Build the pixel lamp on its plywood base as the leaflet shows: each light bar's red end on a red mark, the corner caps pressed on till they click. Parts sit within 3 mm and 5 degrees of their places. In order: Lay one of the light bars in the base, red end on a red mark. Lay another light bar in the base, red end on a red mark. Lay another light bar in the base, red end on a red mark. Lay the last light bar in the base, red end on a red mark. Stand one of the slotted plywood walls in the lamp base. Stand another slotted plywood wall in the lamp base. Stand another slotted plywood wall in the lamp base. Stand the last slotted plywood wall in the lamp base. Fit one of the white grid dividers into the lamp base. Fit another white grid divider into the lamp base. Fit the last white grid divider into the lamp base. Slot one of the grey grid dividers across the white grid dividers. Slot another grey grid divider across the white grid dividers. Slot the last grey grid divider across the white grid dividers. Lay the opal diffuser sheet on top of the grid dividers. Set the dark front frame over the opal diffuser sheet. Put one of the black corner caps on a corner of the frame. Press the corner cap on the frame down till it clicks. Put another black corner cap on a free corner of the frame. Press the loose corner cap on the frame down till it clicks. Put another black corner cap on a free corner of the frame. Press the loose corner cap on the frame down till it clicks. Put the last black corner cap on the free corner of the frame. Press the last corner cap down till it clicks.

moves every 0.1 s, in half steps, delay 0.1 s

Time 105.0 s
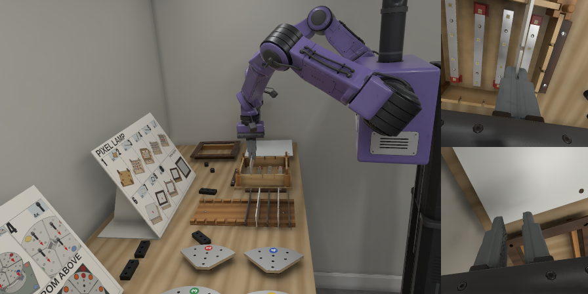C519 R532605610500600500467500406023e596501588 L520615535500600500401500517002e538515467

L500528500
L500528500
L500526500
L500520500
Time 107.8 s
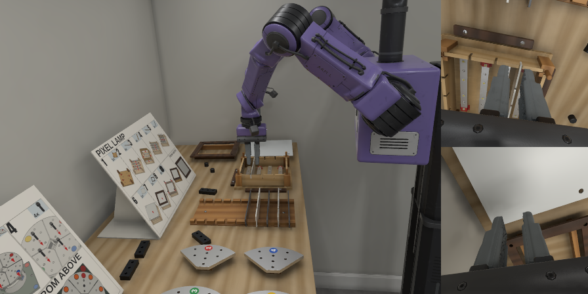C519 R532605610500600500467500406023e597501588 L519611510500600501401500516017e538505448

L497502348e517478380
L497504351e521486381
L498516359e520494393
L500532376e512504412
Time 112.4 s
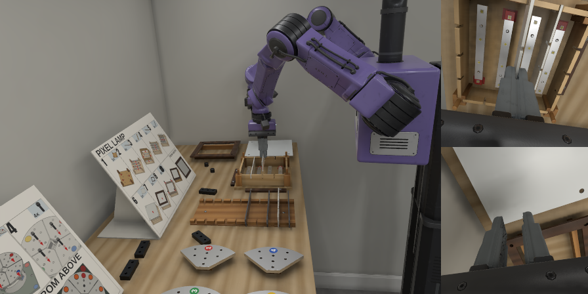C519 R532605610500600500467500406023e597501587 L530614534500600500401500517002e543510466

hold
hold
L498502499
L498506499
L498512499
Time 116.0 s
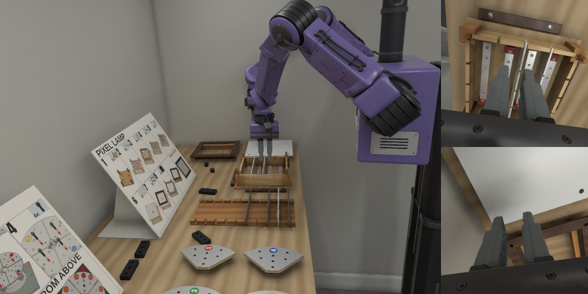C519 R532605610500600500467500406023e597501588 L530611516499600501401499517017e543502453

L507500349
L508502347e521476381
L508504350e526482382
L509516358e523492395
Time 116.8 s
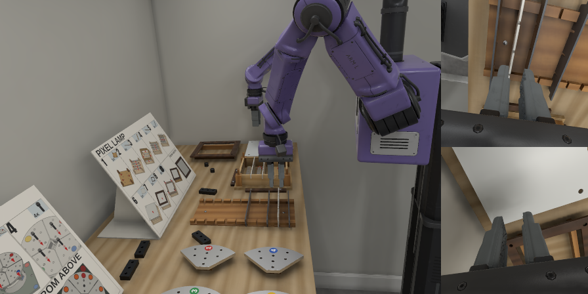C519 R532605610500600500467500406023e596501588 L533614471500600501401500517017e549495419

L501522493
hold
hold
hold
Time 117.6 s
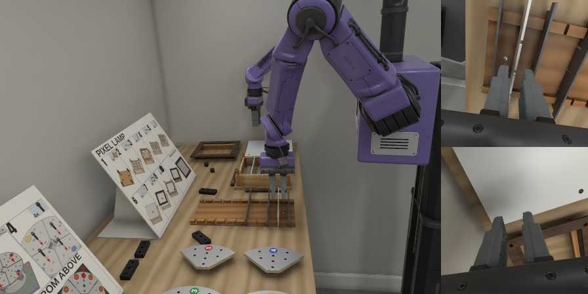C519 R532605610500600500467500406023e597501587 L533621468500600500401500517017e546497424

L500530500
hold
hold
L500500500
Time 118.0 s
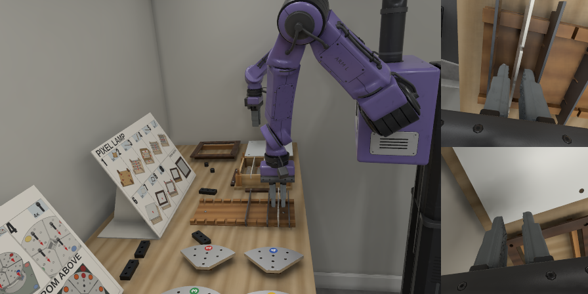C519 R532605610500600500467500406023e597501587 L533627468500600500401500517017e543499430

hold
L500500500500500500483
L500500500
hold
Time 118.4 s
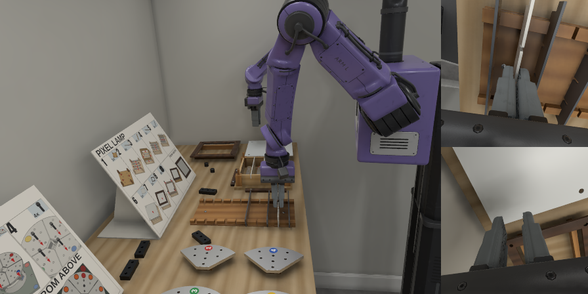C519 R532605610500600500467500406023e597501587 L533628468500600500401500517002e543499430

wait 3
L500480500
L500456500
L500418500
L502394504e556472412
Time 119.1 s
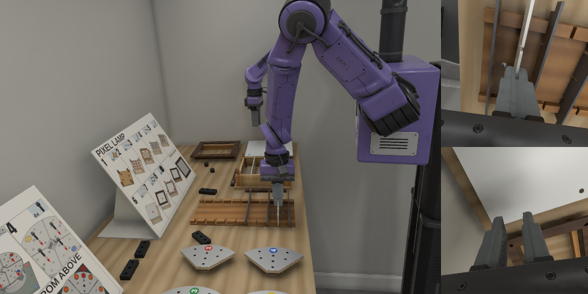C519 R532605610500600500467500406023e597501588 L533625468500600500401500517002e544497427

L505390532e550476438
L510404564
L511438601
L512468628
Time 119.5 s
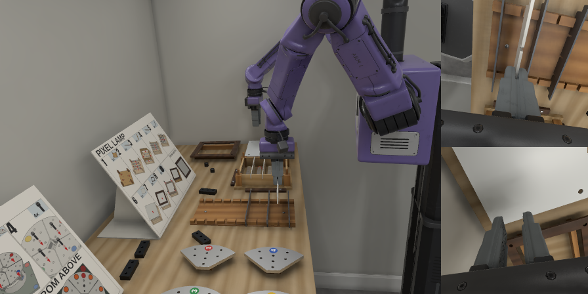C519 R532605610500600500467500406023e596501588 L533608472499600500401499517002e552493417

L514490642
L517498647
L519500646
L520502644e485526614
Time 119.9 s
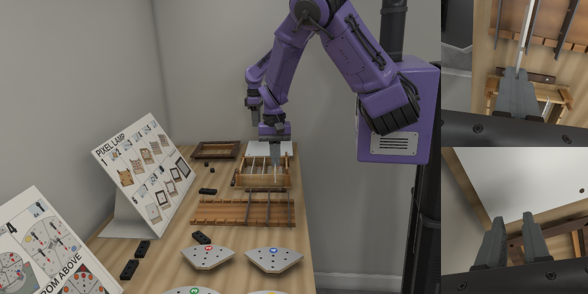C519 R532605610500600500467500406023e597501587 L535604490500600499401500517002e550492434

L519502646e488532611
L517506645e492538609
L515522631e497544606
L513542611e496550597
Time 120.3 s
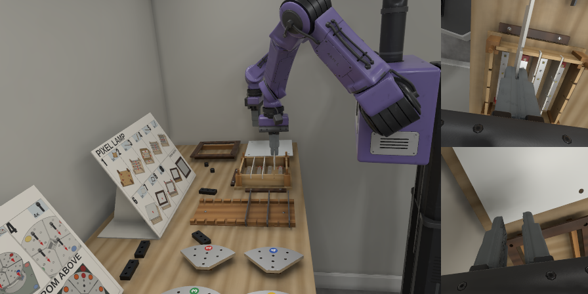C519 R532605610500600500467500406023e596501587 L538604517500600499401500517002e548497452

L511556573
L504556539
L502540514
L500522503
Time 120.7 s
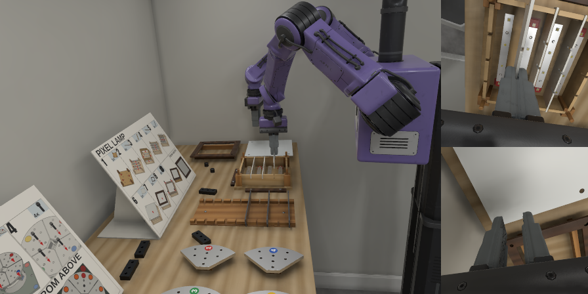C519 R532605610500600500467500406023e596501587 L540612531500600499401500517002e547504466

hold
L500502500
hold
hold
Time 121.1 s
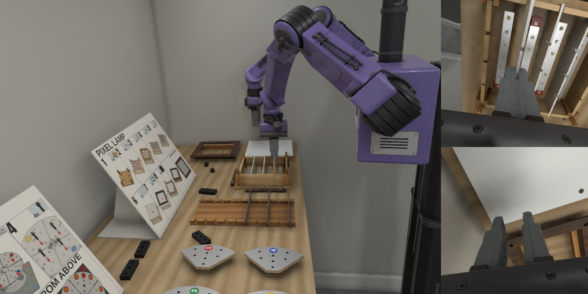C519 R532605610500600500467500406023e596501588 L540614532500600500401500517002e547506468

L499502502
L499506502
L499510502
L500516500
L500522500
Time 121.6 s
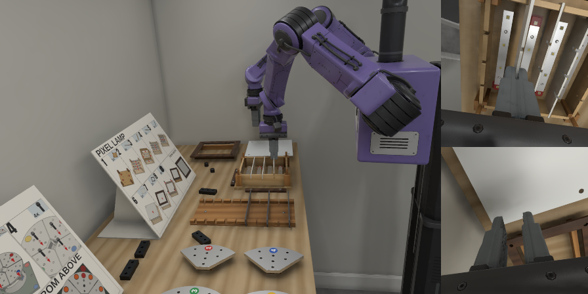C519 R532605610500600500467500406023e596501588 L539615532500600500401500517002e547506468

L501528498
L500528500
L500526500
L500520500
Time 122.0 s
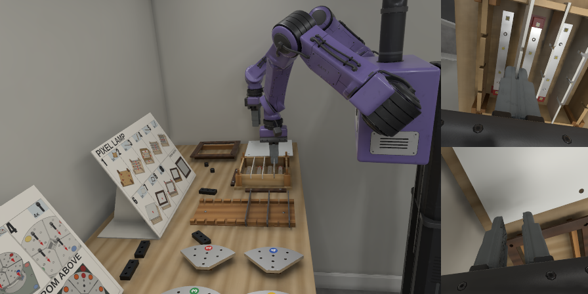C519 R532605610500600500467500406023e596501588 L540620532500600500401500517002e546508470

L500514500
L501512498
L501510498
L501514498
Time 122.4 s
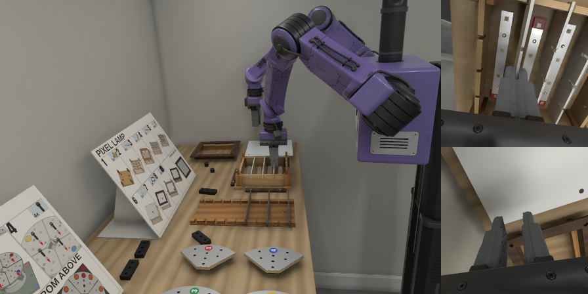C519 R532605610500600500467500406023e596501588 L539622532500600500401500517002e546509471

L500516500
L500516500
L500512500
hold
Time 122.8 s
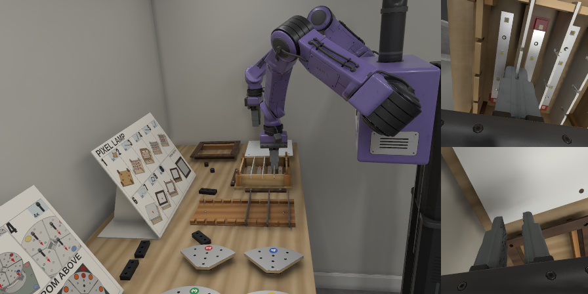C519 R532605610500600500467500406023e596501588 L540625532500600500401500517002e546511472

hold
L500500500
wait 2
L500500500500500500510
hold
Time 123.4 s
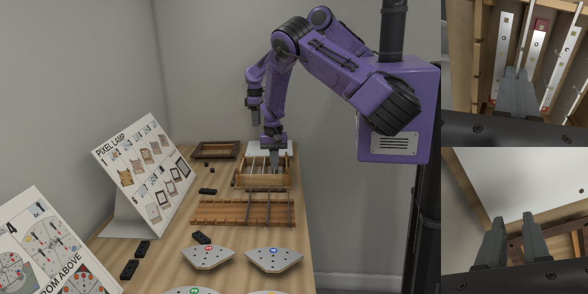C519 R532605610500600500467500406023e596501588 L540626532500600500401500517004e546511473

hold
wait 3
L500480500
L500460497
L494430485
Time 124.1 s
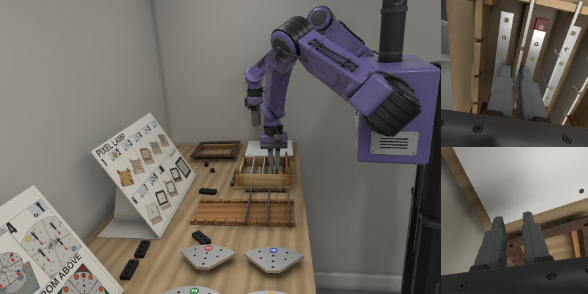C519 R532605610500600500467500406023e596501588 L540625532500600500401500517012e546511473

L486416466500500500505
L473428435
L459454405e484460405
L449480382
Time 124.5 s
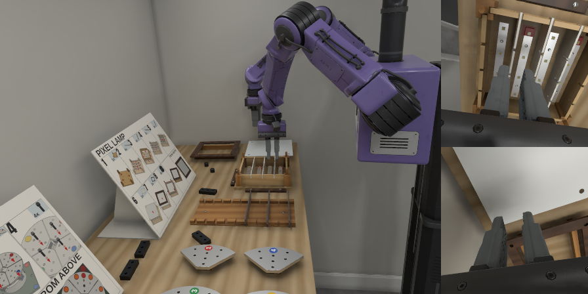C519 R532605610500600500467500406023e596501588 L538613528500600500401499517017e547503464

L445494374
L445500371
L446500372
L446500372
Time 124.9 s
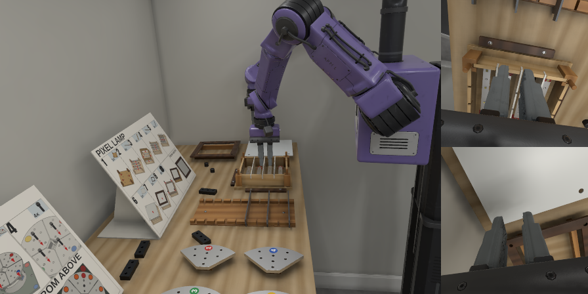C519 R532605610500600500467500406023e597501588 L528611506500600501401500517017e544499448

L446500372e494498393
L445502371e498504391
L443502370e501510390
L443502370
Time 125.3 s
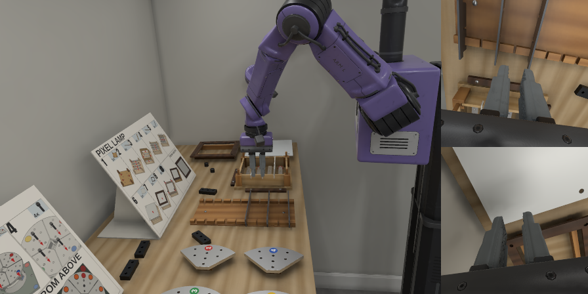C519 R532605610500600500467500406023e597501588 L519611485500600501401500517017e543498430

L446504372
L452520384
L459538401
L472552433
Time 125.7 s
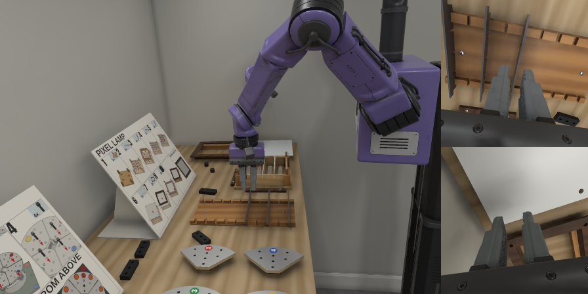C519 R532605610500600500467500406023e596501588 L511612465500600501401500517017e544500413

L482552462e479526491
L491536485
hold
hold
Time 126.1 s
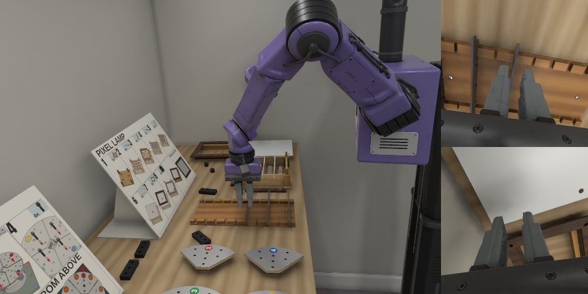C519 R532605610500600500467500406023e597501588 L508620458500600500401500517017e542505409

hold
L505506519
L508512538
L511530553
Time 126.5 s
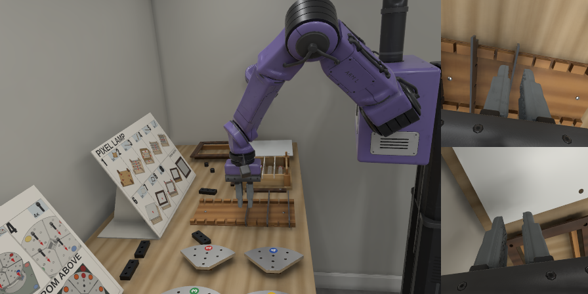C519 R532605610500600500467500406023e597501588 L508620459500600500401500517017e541505410

L511544553
L508552538
L505548519
L501532506
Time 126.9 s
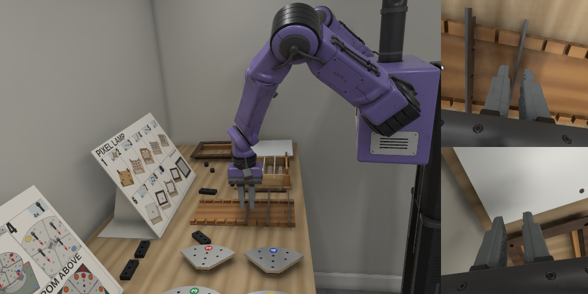C519 R532605610500600500467500406023e597501587 L510627467500600500401500517017e536507420

hold
hold
hold
L501498498500500500483
